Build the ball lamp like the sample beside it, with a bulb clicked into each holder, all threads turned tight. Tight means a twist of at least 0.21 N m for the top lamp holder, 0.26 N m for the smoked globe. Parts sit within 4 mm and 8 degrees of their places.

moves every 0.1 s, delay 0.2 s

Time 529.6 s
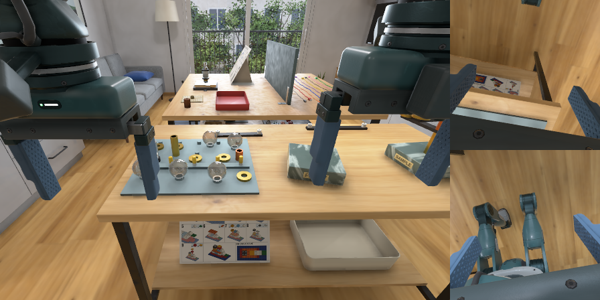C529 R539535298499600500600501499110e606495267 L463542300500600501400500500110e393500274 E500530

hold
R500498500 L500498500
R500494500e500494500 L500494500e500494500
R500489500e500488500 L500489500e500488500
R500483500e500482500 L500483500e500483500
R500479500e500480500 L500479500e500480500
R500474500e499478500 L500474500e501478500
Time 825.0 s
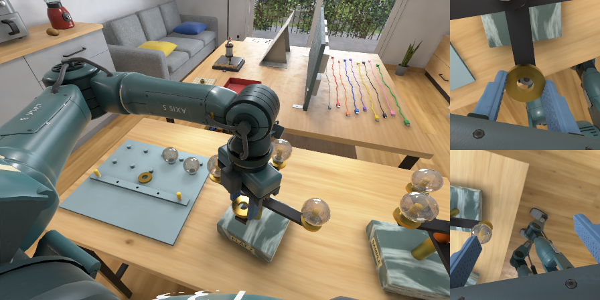C542 R632554244500600500517500402110e623531176 L510594313500600500559500419042e438543337 E528542

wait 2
L500500500
L500502500
L500504500
L500505500
L500505500
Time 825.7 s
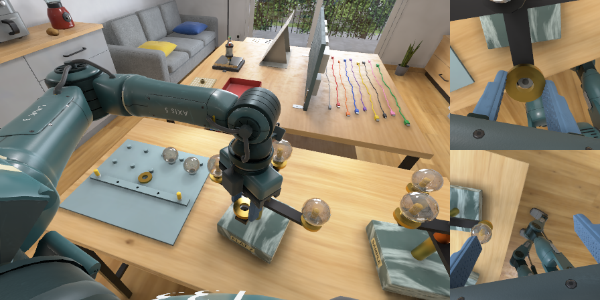C542 R632554244500600500517500402110e623531176 L510595313500600500559500419042e438544337 E528542

L500505500
L500505500
L500505500
L499505500
L499505500
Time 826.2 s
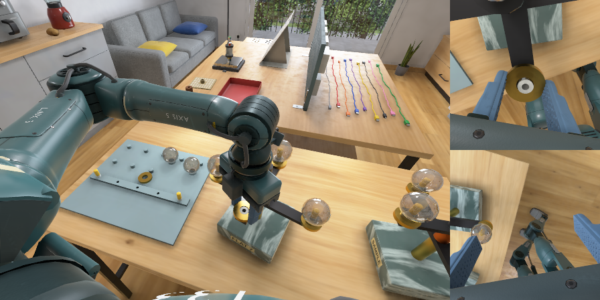C542 R632554244500600500517500402110e623531176 L510598313500600500559500419042e438545337 E528542

L500505500
L500500500
hold
hold
hold
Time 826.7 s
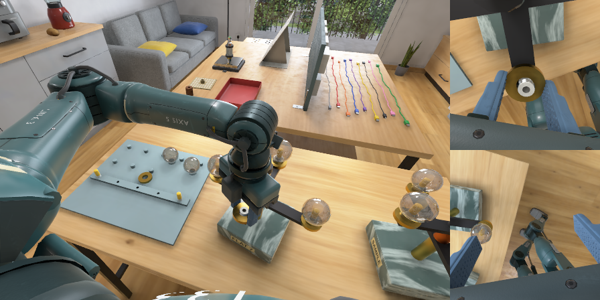C542 R632554244500600500517500402110e623531176 L510599313500600500559500419042e438546337 E528542

hold
hold
L500500500500500500516
hold
L500499500
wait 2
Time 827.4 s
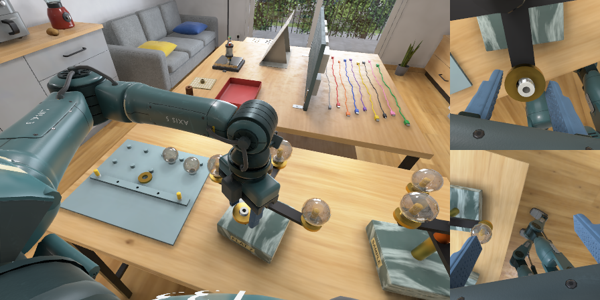C542 R632554244500600500517500402110e623531176 L510599313500600500559500419057e438546337 E528542

hold
L500491500
L499481501
L492474507501497500500
L483473515500493500500
L470482525500490500500
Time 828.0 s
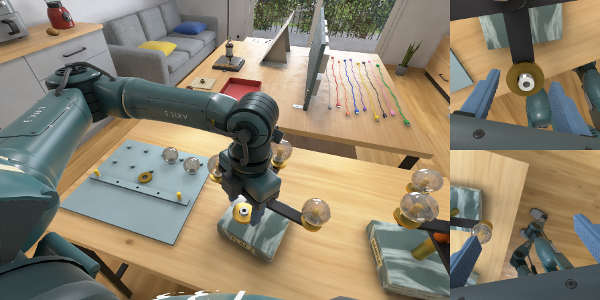C542 R632554244500600500517500402110e623531176 L509595313500600500559500419058e438544337 E528542

L461495533500489500500
L458508535500489500500
L459518534500489500500
L462527531500489500500
L464532530500488500500
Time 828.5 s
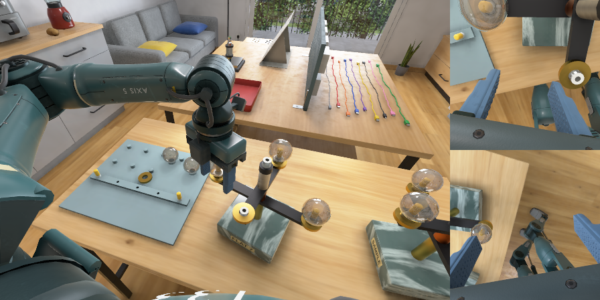C542 R632554244500600500517500402110e623531176 L493589327501600500572500431058e418541331 E528542

L466535529500488501500
L467536528501489501500
L470537525501489500500
L474537522500490500500
L482533516500492500500
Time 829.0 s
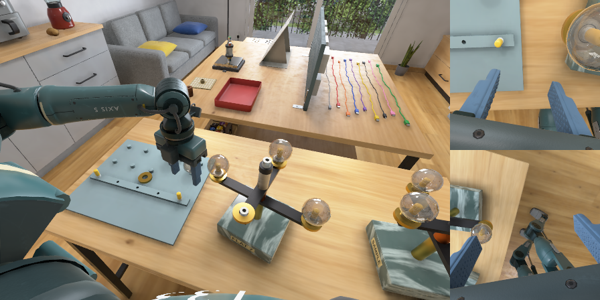C542 R632554244500600500517500402110e623531176 L474606344500600500585500448058e402545320 E528542

L489526510501494500500e499501499
L495514504
L499504501
L500500499500499500500
hold
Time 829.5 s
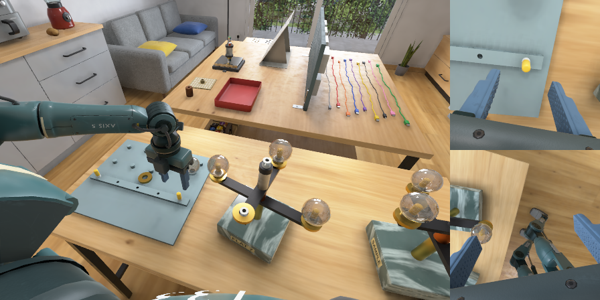C542 R632554244500600500517500402110e623531176 L465621351500600500591500460058e399547318 E528542

hold
hold
hold
L501500500
hold
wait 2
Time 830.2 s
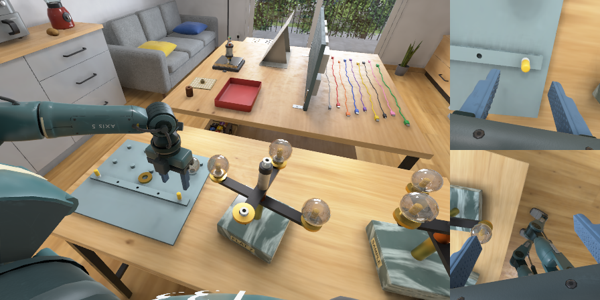C542 R632554244500600500517500402110e623531176 L465621351500600500592500460058e399547318 E528542

L500509500500500500471
L501519499
L501527499
L500529500
L500526500
L500519500
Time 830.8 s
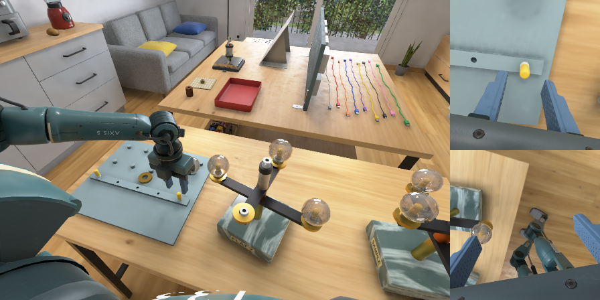C542 R632554244500600500517500402110e623531176 L465628351500600500592500460037e401549319 E528542

L500510500
hold
hold
hold
L500500500500500500471
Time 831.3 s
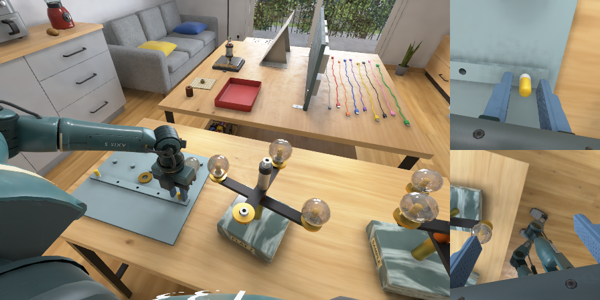C542 R632554244500600500517500402110e623531176 L465637351500600500592500460029e403552320 E528542

hold
hold
hold
hold
hold
L500495500
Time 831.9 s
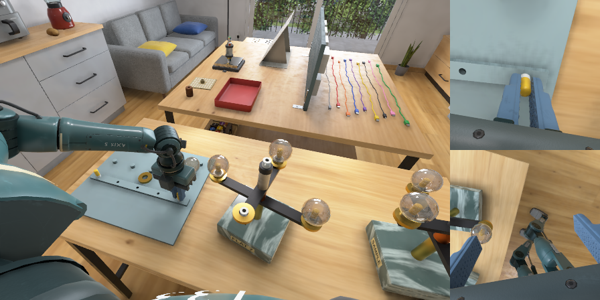C542 R632554244500600500517500402110e623531176 L465637351500600500592500460012e403552320 E528542

L500486500
L502474496500498500500
L506464489500494500500
L511458481500491500500
L515456474499490501500
L519458469499489501500
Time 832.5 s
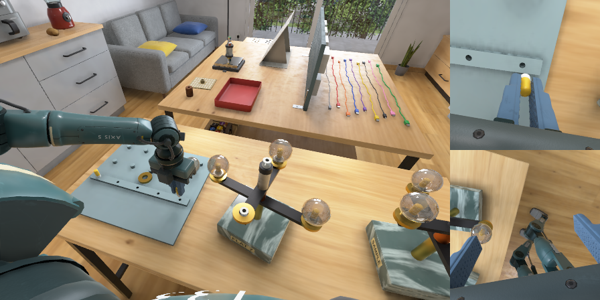C542 R632554244500600500517500402110e623531176 L466627349500600500593500464012e400549318 E528542

L522460467499489500500
L525461467499489500500e514493512
L528462468500489500500e521491517
L532465469500489500500
L536469470499488500500
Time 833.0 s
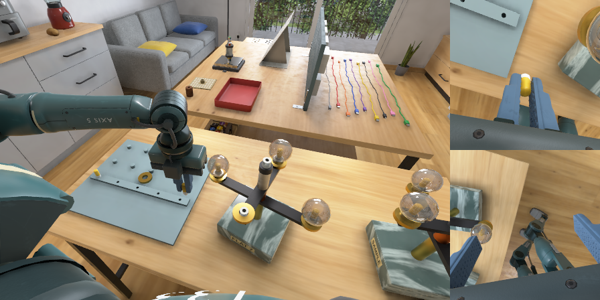C542 R632554244500600500517500402110e623531176 L477604332500600500599500483012e402545321 E528542

L538474472499488500500
L539479473499489500500
L536484476500491500500
L529490481500493500500
L519495488500495500500
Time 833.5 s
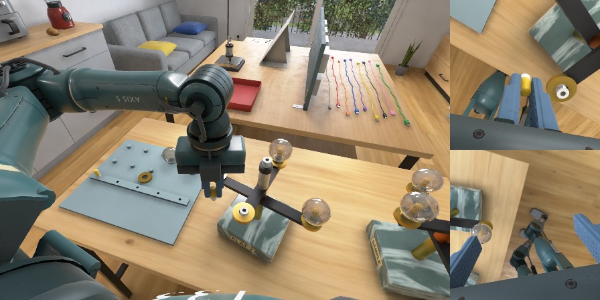C542 R632554244500600500517500402110e623530176 L496587316500600500600500504012e423542333 E528542

L508498495
hold
L500500500
hold
L504503502
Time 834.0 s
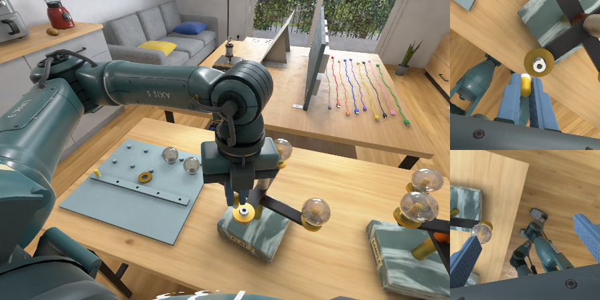C542 R632554244500600500517500402110e623530176 L505584310500600500599500512012e435540336 E528542

L510507506
L513510507
L510513505
L504511502
L501505501
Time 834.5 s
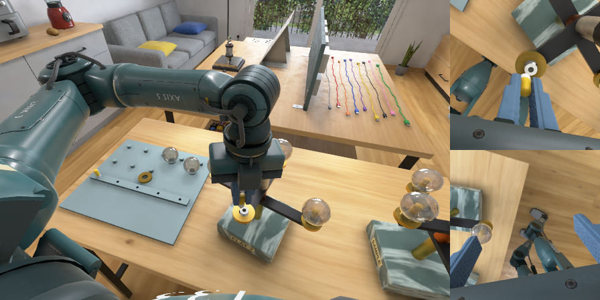C542 R632554244500600500517500402110e623530176 L509587312500600500599500512012e438542337 E528542

hold
hold
hold
L500501500
L500503500
L500505500499500500500e498499500
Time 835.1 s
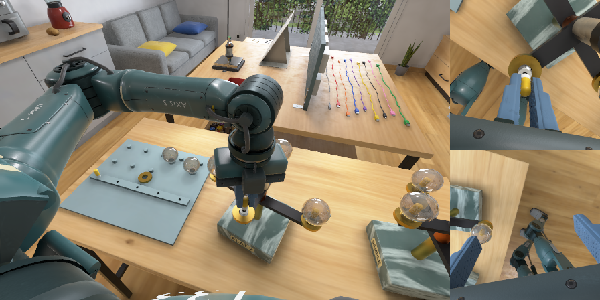C542 R632554244500600500517500402110e623530176 L510590313500600500599500512012e439543337 E528542

L500505500
L500505500
L500505500
L500504500
L500500500
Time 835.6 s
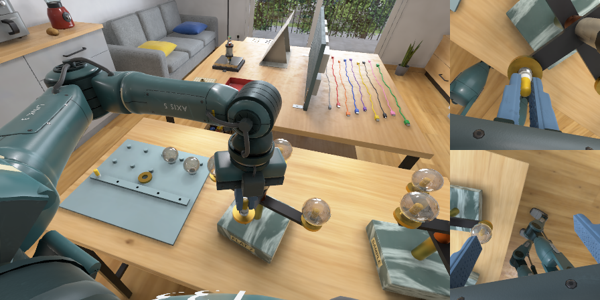C542 R632554244500600500517500402110e623530176 L510592313500600499599500512012e438543337 E528542

hold
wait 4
L500504500
L500509500
L500513500
L500516500
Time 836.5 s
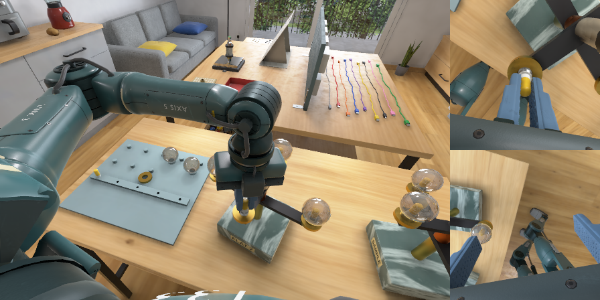C542 R632553244500600500517500402110e623530177 L510592313500600500599500512012e438544337 E528542

L500516500
hold
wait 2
L500511500
L500506500
L500502500
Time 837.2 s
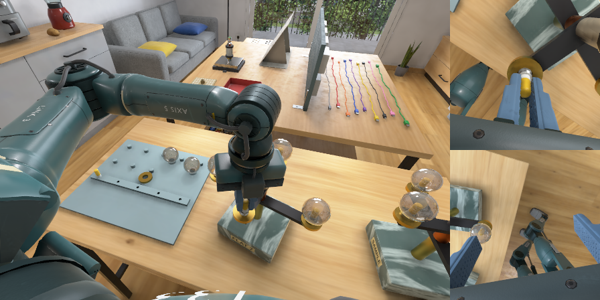C542 R632554244500600500517500402110e624531177 L510593313500600500599500512012e438544337 E528542

L500499500
L500498500
hold
hold
L500499500500500500517
hold
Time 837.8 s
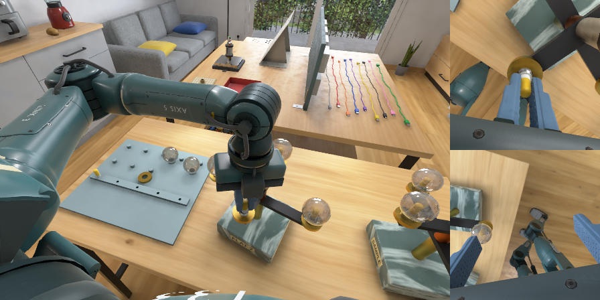C542 R632553244500600500517500402110e623530176 L510593313500600500599500512012e438544337 E528542

hold
hold
L500501500
hold
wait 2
L500491500500500500540
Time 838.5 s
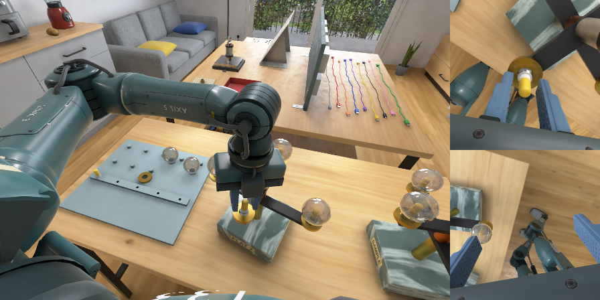C542 R632553244500600500517500402110e623530176 L510593313500600500599500512029e438544337 E528542

L499481501500499500540
L496473506500498500540
L490471513500497500533
L480476526500495500500
L470484538500492500500
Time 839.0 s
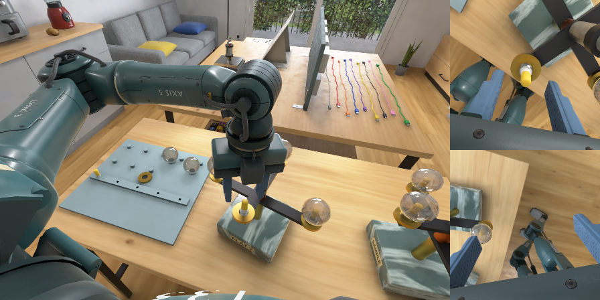C542 R632554244500600500517500402110e623530176 L509584315500600500599500513055e437541337 E528542

L464494544500491500500
L464502546500491500500
L465511545500491501500
L466518544500491501500
L468525543501492500500
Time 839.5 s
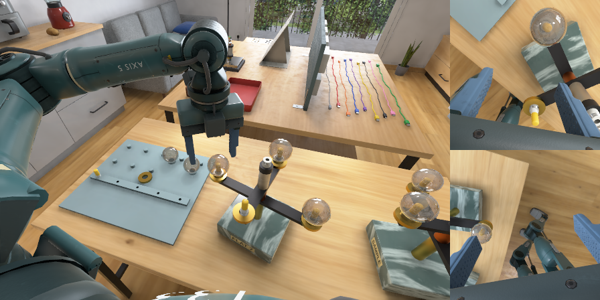C542 R632553244500600500517500402110e623530176 L492579336501600499596499528074e419539331 E528542

L469529542501492500500e482503489
L471531541501491501500e488504492
L472531541501491501500
L472532540500491500500
L472532541500491500500
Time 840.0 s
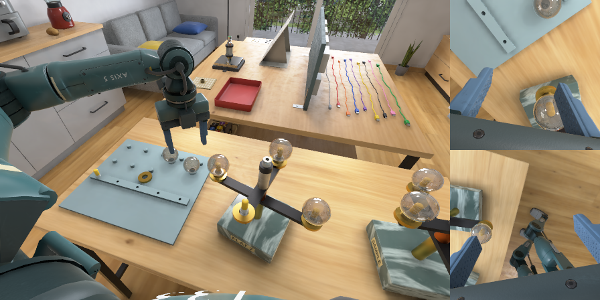C542 R632553244500600500517500402110e623530176 L475593359500600499590500543074e408541325 E528542

L473532541501492500500
L474531542501492500500
L474529541501492500500
L476527539501492500500
L480522532501493500500
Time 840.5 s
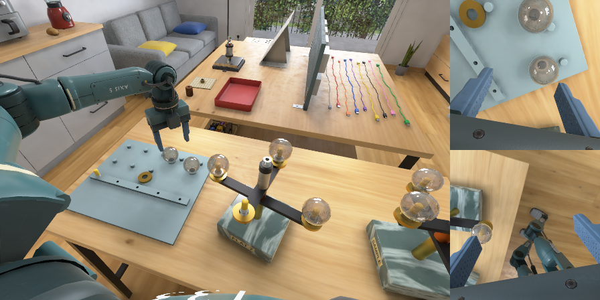C542 R632553244500600500517500402110e623530176 L459610381500600499582501557074e409546325 E528542

L486516524501495500500
L493508513
L499502505
hold
hold
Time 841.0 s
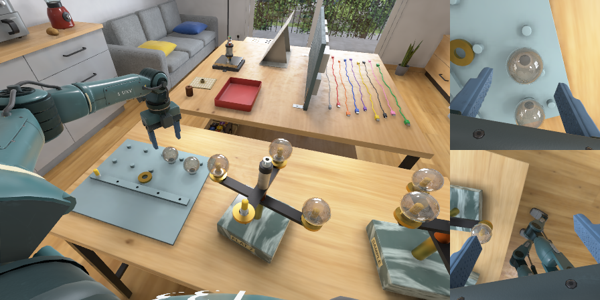C542 R632553244500600500517500402110e623530176 L451619394500600499577500564074e415551328 E528542

hold
hold
L501510498
L501521497
L501529498
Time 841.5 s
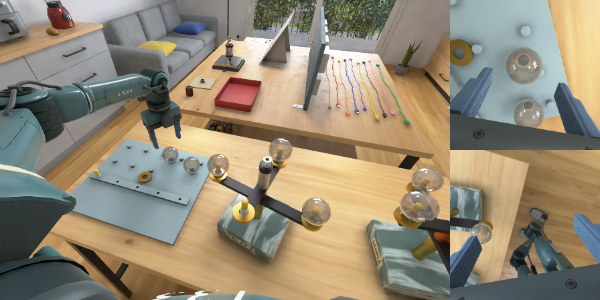C542 R632553244500600500517500402110e623530176 L451619394500600500577500564074e416551329 E528542

L500531499
L500528499
L500521500
L500511500
hold
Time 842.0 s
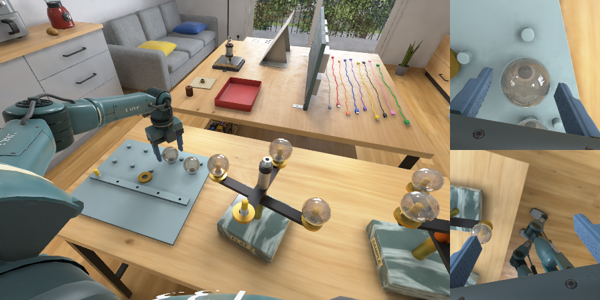C542 R632553244500600500517500402110e623530176 L451634393500600500577500564074e418556329 E528542

hold
hold
L500500500500500500478
hold
hold
hold
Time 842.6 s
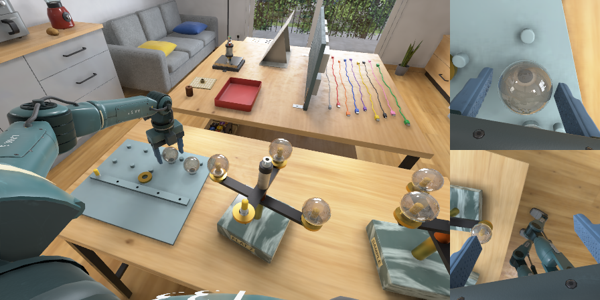C542 R632553244500600500517500402110e623530176 L451636393500600500577500564071e419557329 E528542

hold
hold
L500494500500500500494
L500484500
L504472494
L510462484500501500500
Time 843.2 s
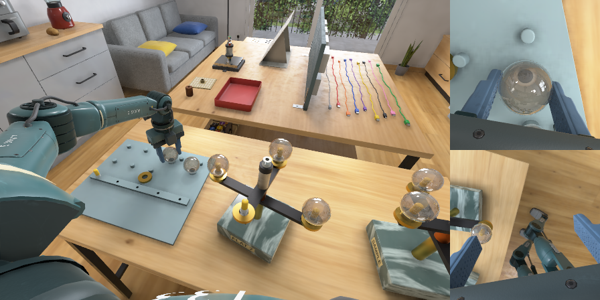C542 R632553244500600500517500402110e623530176 L451635393500600500577500564056e419557329 E528542

L516458474500502500500e479480492
L520457466499502500500e480481491
L523459461499502500500e483482492
L524461460499502500500e487487493
L525463458499502500500
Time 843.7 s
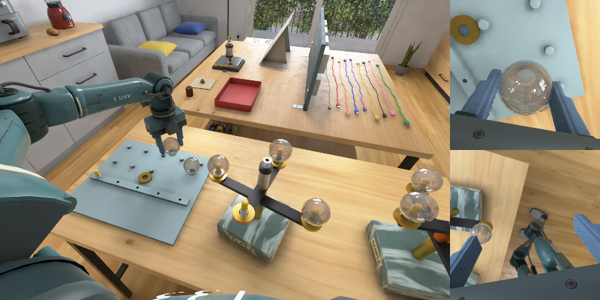C542 R632554244500600500517500402110e623531176 L457616383500600500578500563056e410549325 E528542

L526464457499502500500
L528465457499503500500
L529467457
L530469456499502500500
L531471456499502500500
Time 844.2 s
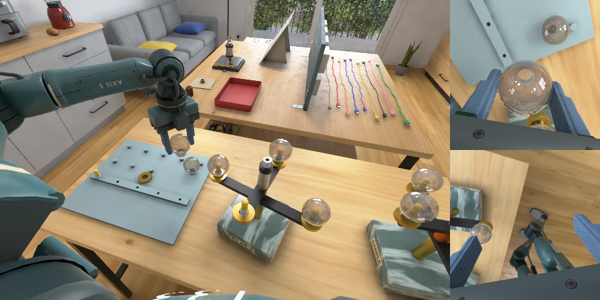C542 R632554244500600500517500402110e623530176 L471595361500600501581500559056e405543323 E528542

L534473456499503500500e520491514
L537476456e528490517
L540480457499502500500e536490518
L543484459499502500500
L544488462499502500500
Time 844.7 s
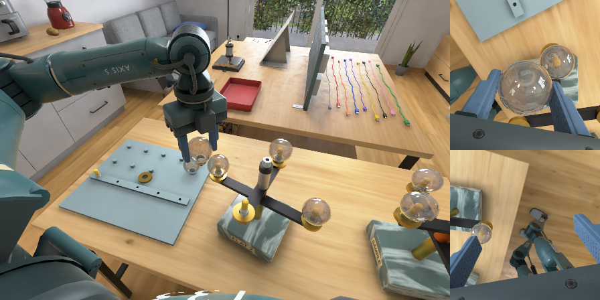C542 R632554244500600500517500402110e623530176 L488580337499600501583500556056e414539329 E528542

L545491466499502499500
L542495472500502499500
L535498479500502500500
L523500487
hold
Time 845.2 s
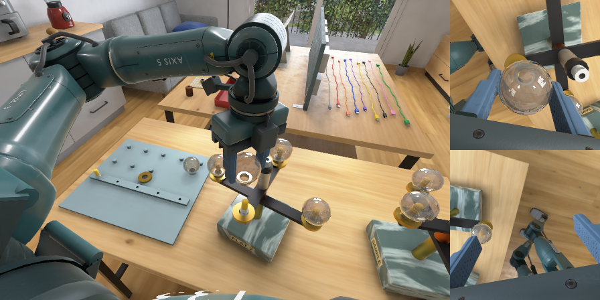C542 R632553244500600500517500402110e623530176 L511574317500600500585500553056e440534337 E528542

hold
L500500500
hold
hold
L491504499
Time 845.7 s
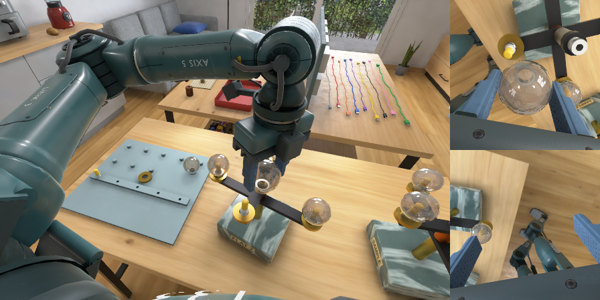C542 R632553244500600500517500402110e623530176 L518574314500600500585500552056e448534338 E528542

L483508497
L482512496
L486515496
L492519497
L497522499
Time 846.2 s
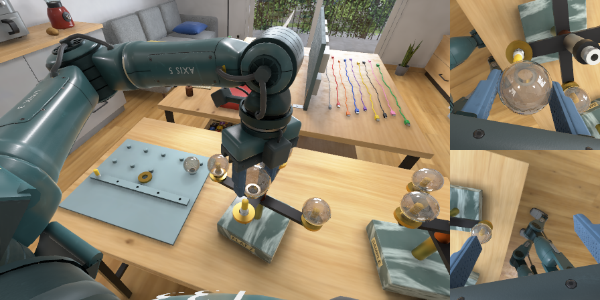C542 R632553244500600500517500402110e623530176 L512577313500600500585500552056e442536338 E528542

L499521500
L500518500
L500513500
L500507500
L500504500
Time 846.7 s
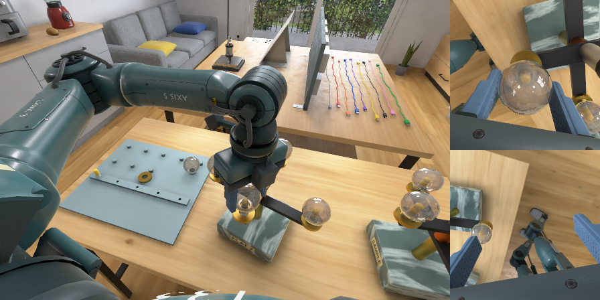C542 R632553244500600500517500402110e623530176 L510588312499600500585500552056e440541337 E528542

L500503500
hold
hold
L500501500500507499500
L500501500500516499500
